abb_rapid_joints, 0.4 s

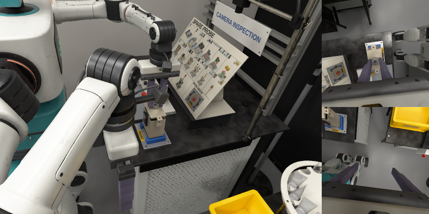R joints 108 97 -79 143 -68 108 -131, 230 -350 224, 0 0 -100, 0 -100 0, 128. L joints 93 2 -87 83 93 -93 -10, 426 -59 162, 0 0 -100, -100 1 0, 27. Torso joints 358. Base. Camera 179 -633 653, 33 70 -63, 93 -35 9
T_ROB_R: MoveAbsJ [107.9,97.0,-79.4,142.7,-68.0,108.4,-130.9], vmax, fine, tool0;
T_ROB_R: g_MoveTo 128.0;
T_ROB_L: MoveAbsJ [93.5,2.3,-87.2,83.0,93.3,-93.4,-9.5], vmax, fine, tool0;
T_ROB_L: g_MoveTo 27.3;
Set_torso [358.2];
Set_base [0.0,0.0,0.0];

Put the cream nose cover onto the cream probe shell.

T_ROB_L: MoveAbsJ [92.7,2.5,-87.6,83.6,92.6,-92.7,-9.3], vmax, fine, tool0;
T_ROB_L: g_MoveTo 16.2;
Set_base [-0.1,0.0,0.0];
